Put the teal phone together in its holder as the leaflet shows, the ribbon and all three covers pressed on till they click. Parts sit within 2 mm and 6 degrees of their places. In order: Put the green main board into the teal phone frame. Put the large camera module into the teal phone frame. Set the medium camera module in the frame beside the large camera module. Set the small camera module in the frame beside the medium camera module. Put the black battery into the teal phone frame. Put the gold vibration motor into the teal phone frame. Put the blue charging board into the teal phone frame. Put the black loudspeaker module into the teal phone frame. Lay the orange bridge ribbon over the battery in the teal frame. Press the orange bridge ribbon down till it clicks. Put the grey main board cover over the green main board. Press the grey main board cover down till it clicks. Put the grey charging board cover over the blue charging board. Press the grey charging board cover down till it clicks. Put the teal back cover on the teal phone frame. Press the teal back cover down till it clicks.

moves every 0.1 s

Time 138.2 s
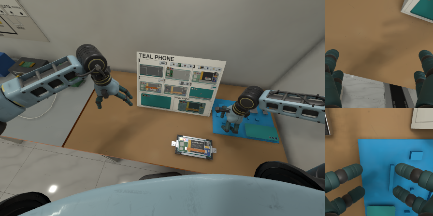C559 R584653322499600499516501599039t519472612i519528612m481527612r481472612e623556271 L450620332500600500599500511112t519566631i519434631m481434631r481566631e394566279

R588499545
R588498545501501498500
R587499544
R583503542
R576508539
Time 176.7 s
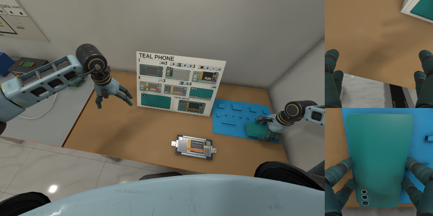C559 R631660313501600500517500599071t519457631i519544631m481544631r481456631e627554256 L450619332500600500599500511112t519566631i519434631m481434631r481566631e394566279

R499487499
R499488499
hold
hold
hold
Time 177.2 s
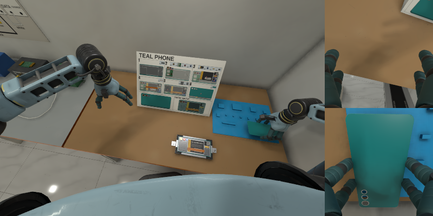C559 R631657313501600500517500599071t519457631i519544631m481544631r481456631e627553254 L450619332500600500599500511112t519566631i519434631m481434631r481566631e394566279

hold
R499496499
R498493499
R494486501500496500500
R488481503500490499500
R475478508500478499500
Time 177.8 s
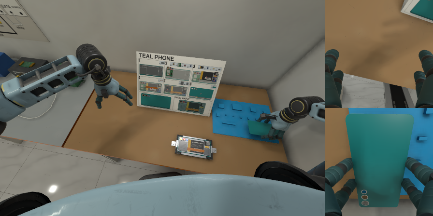C559 R629654314501600500514500599071t519457631i519544631m481544631r481456631e627552253 L450619332500600500599500511112t519566631i519434631m481434631r481566631e394566279

R461478511500465500500
R444483514500450500500
R432489514500438500500
R423494512501430499500
R419497507501425500500
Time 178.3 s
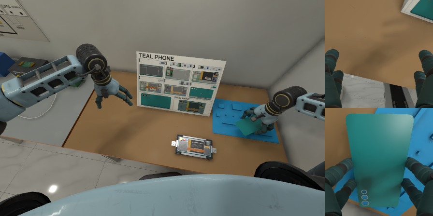C559 R610648319502600501452500588071t519457631i519544631m481544631r481456631e627552256 L450619332500600500599500511112t519566631i519434631m481434631r481566631e394566279

R418498500501423500500
R419499495501422500500e492507532
R420499488501422500500e491506532
R422499482501422500500e489505534
R424499474500422500500
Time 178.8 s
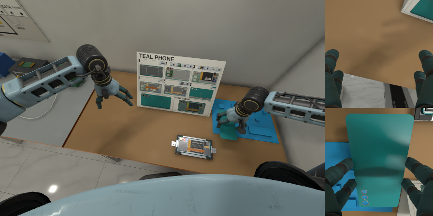C559 R579648317500600503400500504071t519457631i519544631m481544631r481456631e624555267 L450620332500600500599500511112t519566631i519434631m481434631r481566631e394566279

R426499468500422501500
R428499461500423501500
R431501457500425501500
R438507456500432501500e476512539
R447513458500441501500e472515538
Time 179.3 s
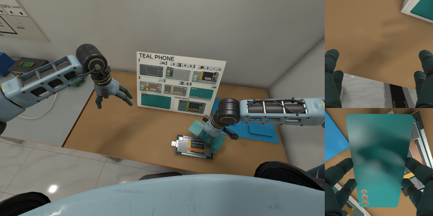C559 R551649304498600502444500417071t519457631i519544631m481544631r481456631e617559281 L450619332500600500599500511112t519566631i519434631m481434631r481566631e394566279

R460519466500455502500e474514532
R473522475500469501500
R485522484500482501500
R493519491
R497514496
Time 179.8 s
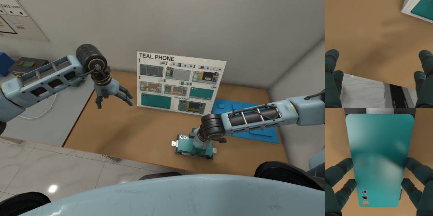C559 R541656294496600501484500401071t519457631i519544631m481544631r481456631e609564290 L450619331500600500599500511112t519566631i519434631m481434631r481566631e394566279

R499509498
hold
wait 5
R501500499
hold
hold
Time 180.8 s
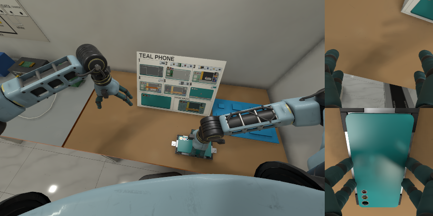C559 R540659294496600501485500401071t519457631i519544631m481544631r481456631e609565291 L450619332500600500599500511112t519566631i519434631m481434631r481566631e394566279

hold
R500501499
R501501499499500500500
R501502499
R501502499
R500502499
R500502499
hold
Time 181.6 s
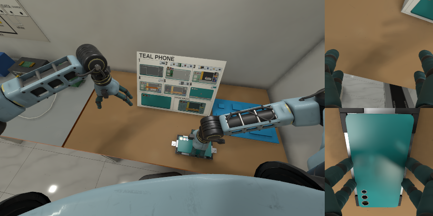C559 R541659294496600500485499401071t519457631i519544631m481544631r481456631e609566291 L450619332500600500599500511112t519566631i519434631m481434631r481566631e394566279

Rt500506500i500490500m500490500r500510500
Rt500502500i500497500m500497500r500503500
Rt500499500i500501500m500501500r500499500
Rt500497500i500503500m500503500r500497500
Rt500497500i500503500m500504500r500497500
Rm500503500
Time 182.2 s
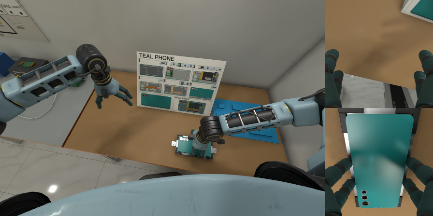C559 R541660294496600500485499401077t519454631i519547631m481547631r481453631e608566291 L450619332500600500599500511112t519566631i519434631m481434631r481566631e394566279

Rt500498500i500501500m500501500
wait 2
R500498499
R500496499
R500492499
R500489499
hold
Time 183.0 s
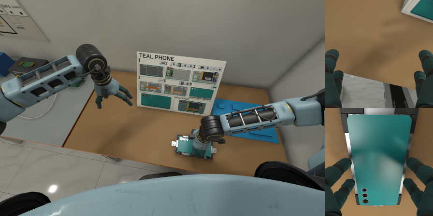C559 R541658294496600500485499401079t519453631i519548631m481547631r481453631e609565290 L450619332500600500599500511112t519566631i519434631m481434631r481566631e394566279

hold
hold
hold
R500499499t500507500i500494500m500494500r500506500
Rt500513500i500488500m500488500r500512500
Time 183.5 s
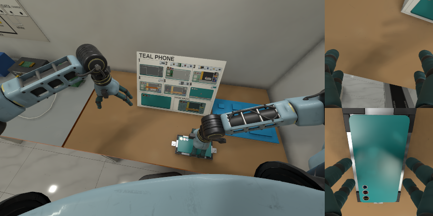C559 R541657294496600500485499401074t519456631i519546631m481545631r481455631e609564290 L450619332500600500599500511112t519566631i519434631m481434631r481566631e394566279

Rm500488500r500512500
Rt500505500i500495500m500495500r500505500
Rt500503500i500495500m500495500r500505500
Rt500503500i500496500m500496500r500504500
Rt500507499i500490499m500491499r500510499
Rt500502500i500497500m500497500r500503500
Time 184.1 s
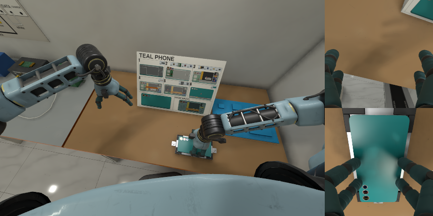C559 R541657294496600500485499401050t519467631i519534631m481534631r481467631e610564290 L450619332500600500599500511112t519566631i519434631m481434631r481566631e394566279

Rt500499500i500500499m500501500r500499500
R500501499i500503500m500503500r500497500
R500503499
R500506499
R500508499
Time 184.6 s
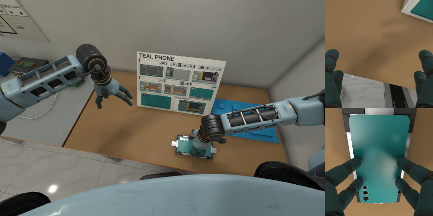C559 R541657294496600500485499401051t519467630i519534631m481534631r481466631e609565290 L450619332500600500599500511112t519566631i519434631m481434631r481566631e394566279

R500511499t500499501
R500512500
R500513500
R500513500i500501501
hold
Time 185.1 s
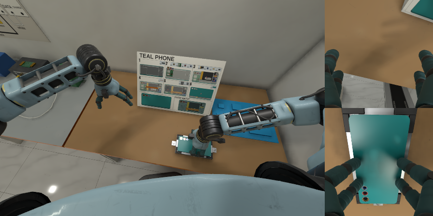C559 R541658295498600501485500401051t519466630i519534630m481534631r481466631e609565292 L450620332500600500599500511112t519566631i519434631m481434631r481566631e395566280

Ri500501502
R501509500t499499502
R501506500
R501502500i500501502
R500499499i500501502
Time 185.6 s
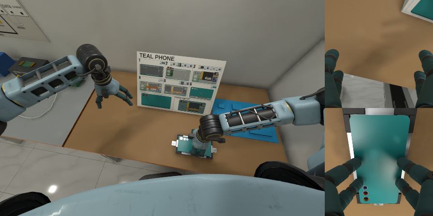C559 R541657295498600500485500401051t519467631i519534631m481534631r481466631e609565292 L450620332500600500599500511112t519566631i519434631m481434631r481566631e395566280

R500497499
R500496499t499497501
R500492499
R500490499t500499500i500500499
R500489499t501501499i500499499
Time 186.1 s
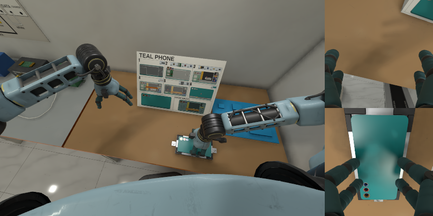C559 R541655294496600500485499401054t518465632i519535632m481534631r481466631e610564290 L450619332500600500599500511112t519566631i519434631m481434631r481566631e394566279

R500491499
hold
hold
hold
hold
R500485500t500494499i500506499m500505500r500494500
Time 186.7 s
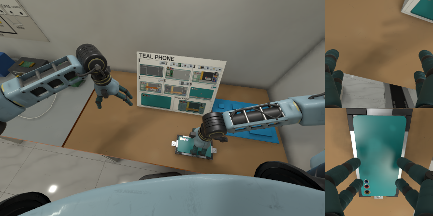C559 R541653294496600500485499401052t519466631i519534632m481534631r481466631e611563289 L450619332500600500599500511112t519566631i519434631m481434631r481566631e394566279

R500469505t500491499i500509499m500509500r500491500
R503449524
R508439542t500495500r500494500
R520448546i500503500
R532465537m500501500
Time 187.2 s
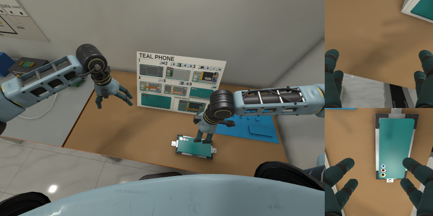C559 R544635305496600500485499401069t519457631i519542631m481543631r481457631e615555286 L450619332500600500599500511112t519566631i519434631m481434631r481566631e394566279

R546483515
R554493495
R545497487
R529499487
hold
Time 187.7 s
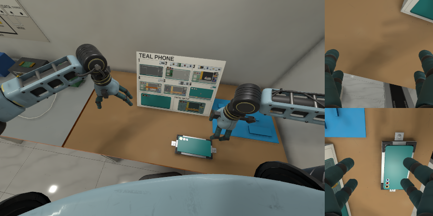C559 R560633305495600500485499401070t519456631i519543631m481543631r481457631e624553269 L450619332500600500599500511112t519566631i519434631m481434631r481566631e394566279

hold
hold
hold
hold
hold
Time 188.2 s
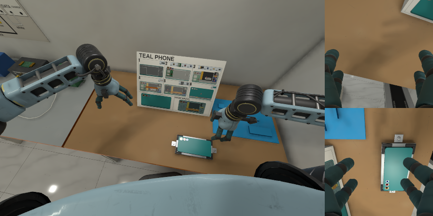C559 R560633305496600500485499401070t519456631i519543631m481543631r481457631e624553267 L450619332500600500599500511112t519566631i519434631m481434631r481566631e394566279

hold
hold
hold
hold
hold
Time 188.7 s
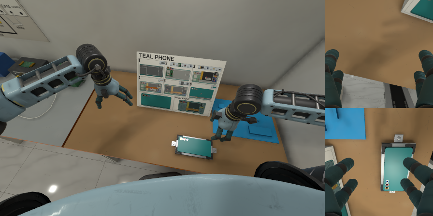C559 R560633305496600500485499401070t519456631i519543631m481543631r481457631e624553267 L450619332500600500599500511112t519566631i519434631m481434631r481566631e394566279

hold
hold
hold
hold
hold
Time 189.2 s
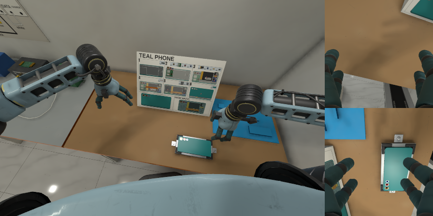C559 R560633305496600500485499401070t519456631i519543631m481543631r481457631e624553267 L450619332500600500599500511112t519566631i519434631m481434631r481566631e394566279

done
